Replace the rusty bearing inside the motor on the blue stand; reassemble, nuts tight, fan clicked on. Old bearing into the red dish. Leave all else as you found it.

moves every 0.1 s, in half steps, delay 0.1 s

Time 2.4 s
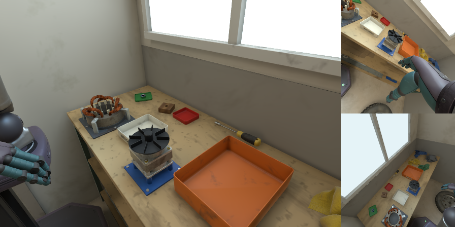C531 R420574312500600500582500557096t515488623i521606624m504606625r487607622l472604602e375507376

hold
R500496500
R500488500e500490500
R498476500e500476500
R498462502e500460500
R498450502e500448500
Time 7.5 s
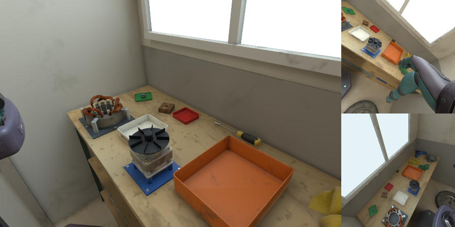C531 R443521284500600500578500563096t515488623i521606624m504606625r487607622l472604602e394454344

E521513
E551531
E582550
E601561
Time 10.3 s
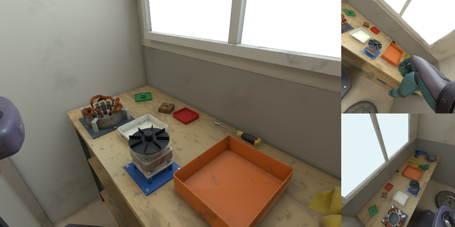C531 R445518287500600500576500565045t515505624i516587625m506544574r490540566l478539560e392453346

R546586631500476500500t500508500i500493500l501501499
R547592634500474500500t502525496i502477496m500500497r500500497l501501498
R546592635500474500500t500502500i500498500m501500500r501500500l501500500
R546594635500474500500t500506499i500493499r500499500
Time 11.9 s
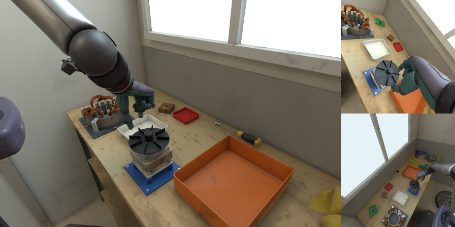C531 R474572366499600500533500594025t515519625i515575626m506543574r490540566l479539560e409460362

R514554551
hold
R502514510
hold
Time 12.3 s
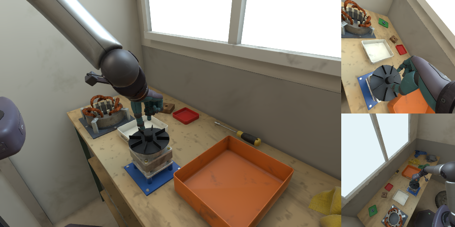C531 R477582377500600500527500596025t515519625i515575626m506543574r490540566l479539560e417465365

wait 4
R496498498
hold
R496496498
hold
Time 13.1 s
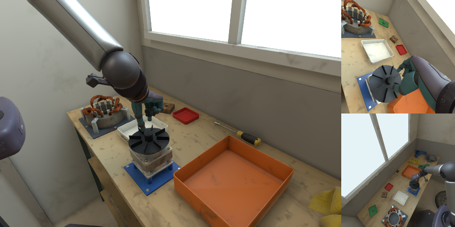C531 R477582377500600500526500596025t515519625i515575626m506543574r490540566l479539560e417465365

hold
hold
R498502499500502500500
R498516499500512500500
R501530498500526500500
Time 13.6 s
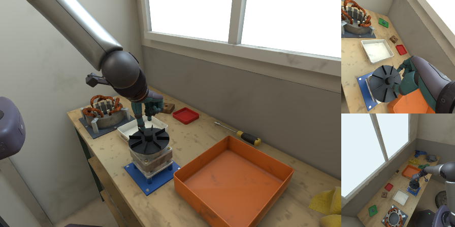C531 R477582377500600500527500596025t515519625i515575626m506543574r490540566l479539560e417465365

R502544496500536500500
R502552495500538500500
R501550494500530500500
R498544495
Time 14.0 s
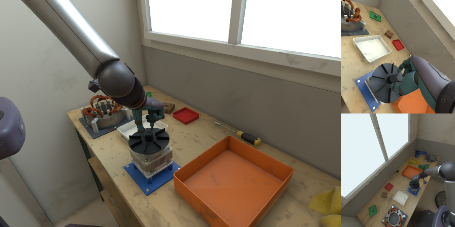C531 R478589377500600500543500590025t515519625i515575626m506543574r490540566l479539560e418466365

R497528497
R497514497500504500500
hold
R498502499
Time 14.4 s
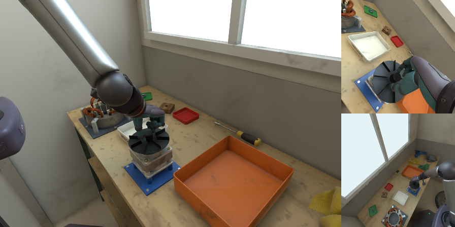C531 R478593376500600500548500588025t515519625i515575626m506543574r490540566l479539560e421469364

hold
hold
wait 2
Rt500507500i500495500
hold
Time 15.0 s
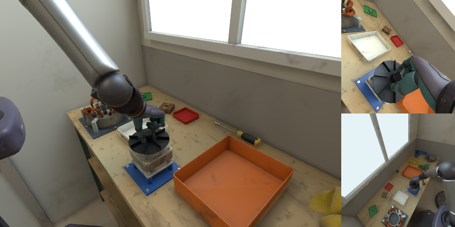C531 R478594376500600500548500588025t515519625i515575626m506543574r490540566l479539560e422469364

Ri500495500
Rt500505500i500495500
Rt500505500i500495500
Rt500505500i500494500
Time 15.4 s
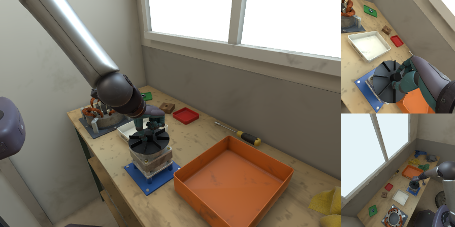C531 R478594376500600500548500588014t515527625i515568626m506543574r490540566l479539560e421469364

Rt500500499i500494500
Rt501508498i501492498
Rt502524492i503478492m500500497r500500498l500500498
Rt504538483i506466483r500500497
Rt505541480i507463480m500500497l501500497
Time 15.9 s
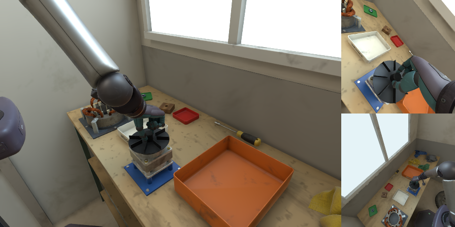C531 R478594376500600500548500588010t515529624i515564625m506544573r490540565l479539559e422469364

Rt506541479i508462479m500500497r500500497
Rt505541480m500500497r500500497l501501498
Rm500500497l501500498
Rm500500497r500500497l500500498
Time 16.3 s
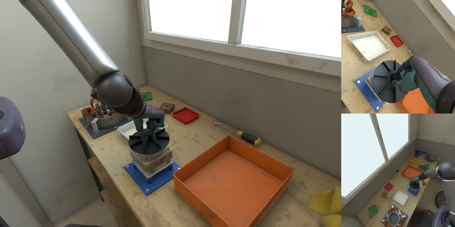C531 R478594376500600500548500588009t515530624i515564625m506544569r490540561l479540556e422469364

hold
Rm500500497r500501497l500500498
R498496499
R498492499m500500497r500501498l500501498
R498488499
R498484499
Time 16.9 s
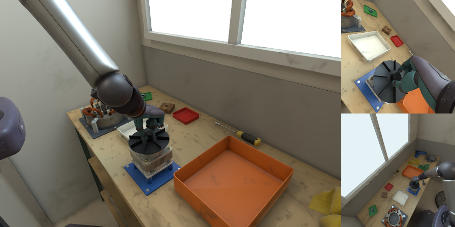C531 R478594376500600500548500588009t515530624i515564625m507544565r490541558l479540553e421469364

R498478499m500501499r499501499l500501499
R498474499
R498478499
R498478499
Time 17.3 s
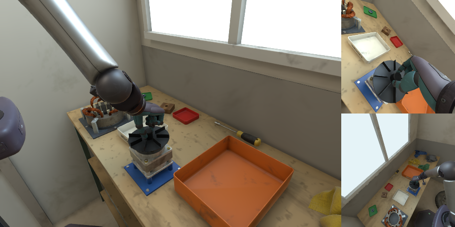C531 R478591376500600500548500588009t515530624i515564625m507545563r490542556l478541551e420467364

R498476499
R498472499e482488510
R498468499
R498462499
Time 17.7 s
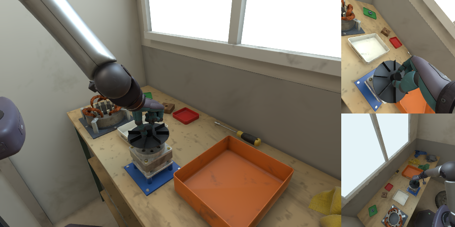C531 R478588376500600500548500588009t515530624i515564625m507545563r490542556l478541551e417466365

R498458499
R498456499
R498462499
R498474499
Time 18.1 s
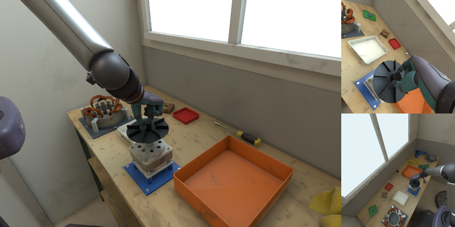C531 R478582376500600500548500588009t515530624i515564625m507545563r490542556l478541551e414463365

hold
hold
hold
hold
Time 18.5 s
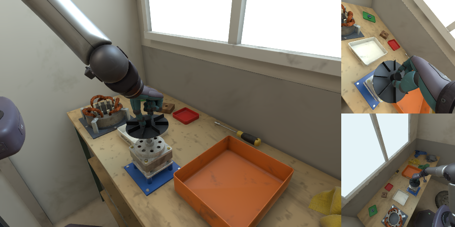C531 R478579376500600500548500588009t515530624i515564625m507545563r490542556l478541551e412462365

R523502513500506500500t505535484i507467484r500501499
R551508528500512500500t504532487i506470487
R589514550500518500500t503529489i505473489
R618520565500524500500t503527490i505475490
R635528575499528497500t503525491i504476491
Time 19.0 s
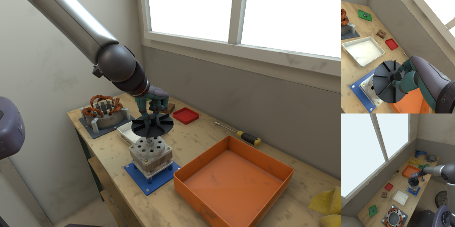C531 R484580379499600500552500586010t515530624i515564625m507545563r490543556l478541551e415464367

R638538578499530497500t503524491i502477491e572574559
R622554569499526497500t505523492i499478491e571580557
R600570559501522498500t505522492i504479492
R571582541501516498500t504522493
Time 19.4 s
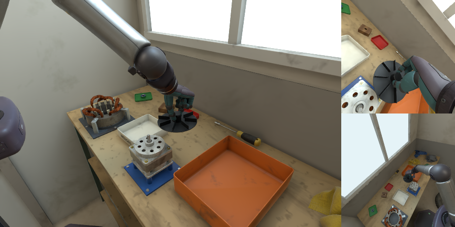C531 R504585390499600499563501577010t514530624i515565625m507545563r490543556l478541551e425474375

R547590526501512498500i504479493
R526588514
R513586506t502521493
R504580500
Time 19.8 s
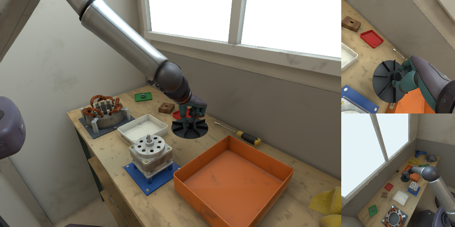C531 R514598396499600500569501573010t516530624i517565626m507545563r490543556l478541551e434485379

R500578500e533550495
R498576499
R498576499
R498572499
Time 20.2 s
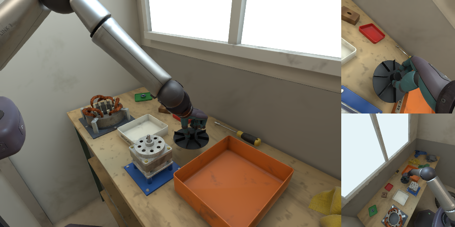C531 R514611396500600500569500572010t515530624i517565626m507545563r490543556l478541551e439493378

R498570499
R498562499
R498552499
R498534499
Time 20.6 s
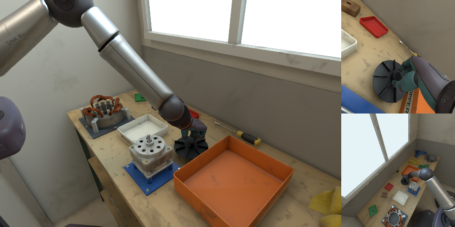C531 R514622396500600500569500572010t515530624i517565626m507545563r490543556l478541551e444500376

hold
hold
hold
hold
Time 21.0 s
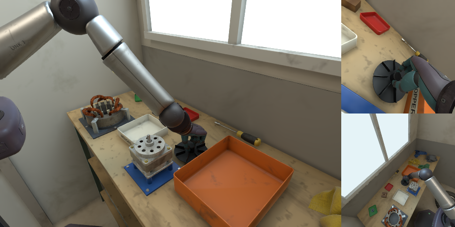C531 R514626396500600500569500572010t515530624i517565626m507545563r490543556l478541551e445503375

hold
R498502499
R498504499
R498506499
R498506499
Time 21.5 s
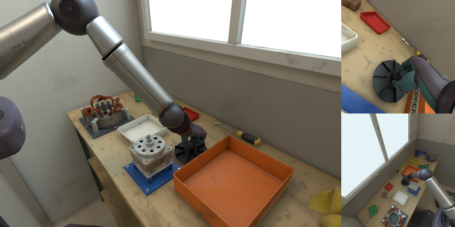C531 R514627396500600500569500572010t515530624i517565626m507545563r490543556l478541551e446504375

R498506499
R498508499
R498508499t504520494i502479493
R498508499
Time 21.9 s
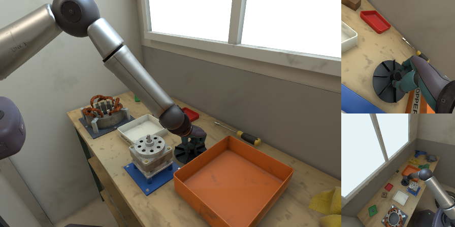C531 R514628396500600500569500572010t515530624i517565626m507545563r490543556l478541551e446505375

R498508499
R498508499
R498510499t501521493i502480493
R498498499
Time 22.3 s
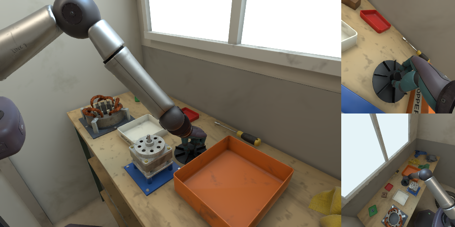C531 R515629396500600500569500572010t517530625i516565626m507545563r490543556l478541551e446506375

hold
hold
hold
hold
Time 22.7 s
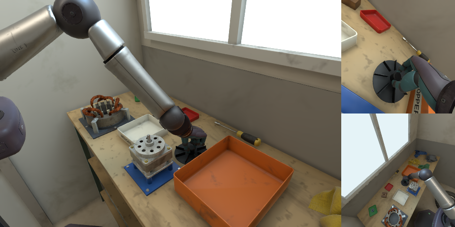C531 R515629396500600500569500572010t516530625i515565625m507545563r490543556l478541551e446506375

hold
Rt501516495i503485495
Rt500505499i501495499
Rt500499500i500501500
Rt500497500i499503500
Rt500495500i500505500
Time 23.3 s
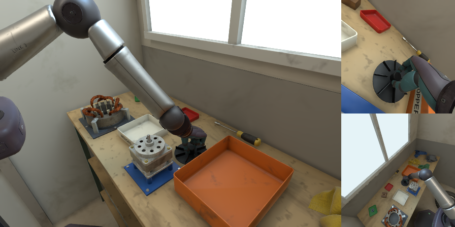C531 R514629396500600500569500572012t516529625i515566626m507545563r490543556l478541551e446505375

Rt500487499i500512499m500498503r500500503l500499502
Rt499490500i500509500m500500506r500499503l501498505
Ri500505500m500500506r500498507l500499504
Rt499499500m500500506r500499503
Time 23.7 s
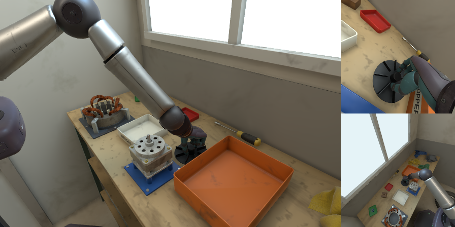C531 R514629396500600500569500572027t516518624i515576625m507543566r490542558l478540553e446505375

Rm500500505r500500502l500500502
Rm500500504r500500502
hold
Rr500500502l501500502
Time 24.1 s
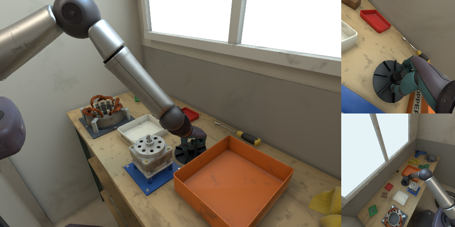C531 R514629396500600500569500572028t515517624i515577625m507544573r490541562l478540557e446505375

Rm500500501r500500502
R496496498r500500502
R496482498l500500501
R498466499r500499501
R498454499r500499501
R497450501l501499501
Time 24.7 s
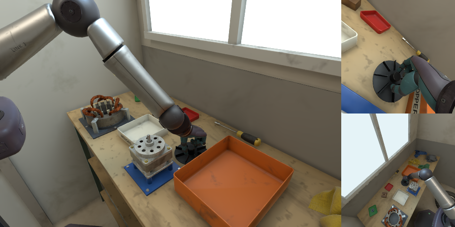C531 R514627396500600500569500572028t515517624i515577625m507544574r490541565l478540559e446504375

R496464500
R497478501
hold
hold
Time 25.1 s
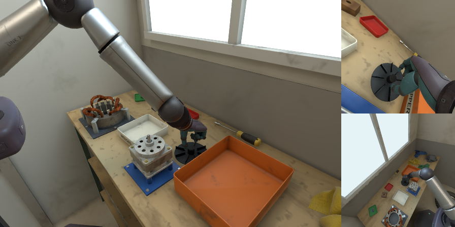C531 R514621396500600500569500572028t515517624i515577625m507544574r490540566l479539560e444500375

hold
Rt500499500i500501500m500500501
Rt500493501i502509501m499500511
Rt500483501i505519501m498510532
R498498499t500475500i506522500m499539547
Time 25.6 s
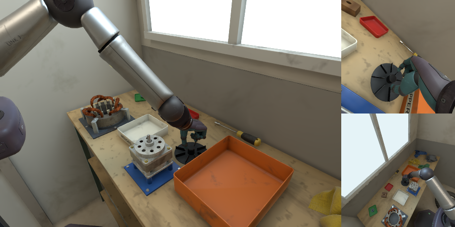C531 R514621396500600500569500572031t515516625i515579626m506543577r490540566l479539560e444500375

Rt500478498i506518499m501559538
Ri505511497m502547518
Rt500495498m501529502
Ri501503499m500511499
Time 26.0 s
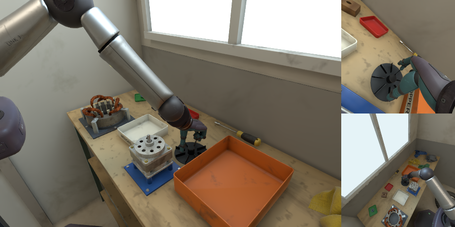C531 R514621396500600500569500572094t515490624i523603625m506595626r490540566l479539560e444499375

hold
R498498499t500499500
hold
hold
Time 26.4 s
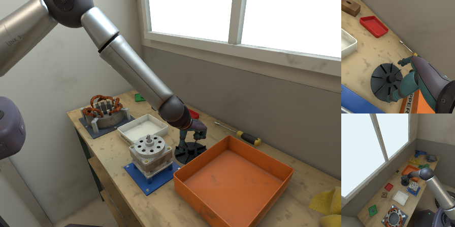C531 R514621396500600500569500572096t515488623i524604625m506606625r490540566l479539560e444499375

R509476504503502499500t500511501i500494500m500493500
R524454511505506498500t500512501i500488500m500487500
R555432525510516493500t500513501i500488500m500487500
R584422538516524490500t500512500i500488500m500488500
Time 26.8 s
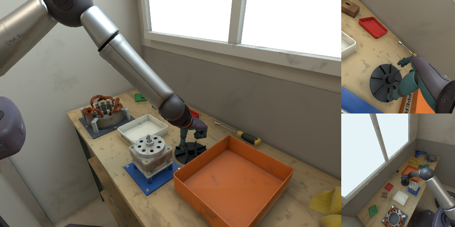C531 R515620397500600500570500572093t515493624i523600625m506602625r490540566l479539560e443499376

R608418547519530487500t500513500i500487500m500488500e501510518
R623414554523532484500t500511500i500494500m500488500e503520521
R625412557524534482500t500505500i500495500m500495500
R626410560524534480500t500499500i500499500m501500500
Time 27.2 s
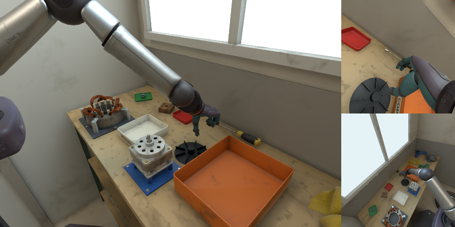C531 R530607403506599509578490561058t515511624i523583625m506584625r490540566l479539560e442498378

R625410559523536480500t500508500i500494500m500497500r500501499l500501499
R620414555520534481500t500502500i500498500m500498500r500501500l500501500
R603426549517530482500t501511499i500495500m500494499r500500499l500500499
R581440539514522484500t500497500i500501500m500499500r500500501l500500501
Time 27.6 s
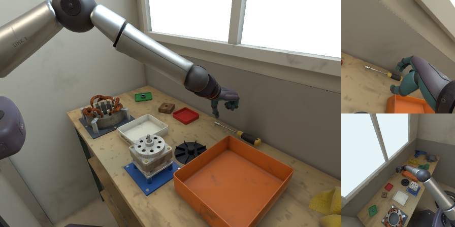C531 R550594413518597518586476544049t515516624i523579625m506581625r490540566l479539559e444504382

R552460526509514489500t500497500m500501500
R526478514505508494500
R511490505
hold
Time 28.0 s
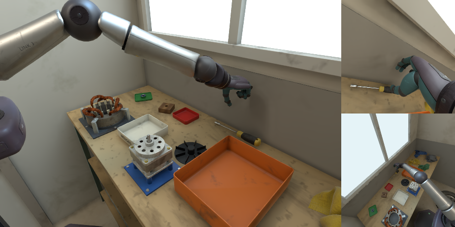C531 R560587418526594521588468534051t515514624i523580625m506580625r490540566l479539560e445509385

hold
hold
B500499500
B501490500
B503476500
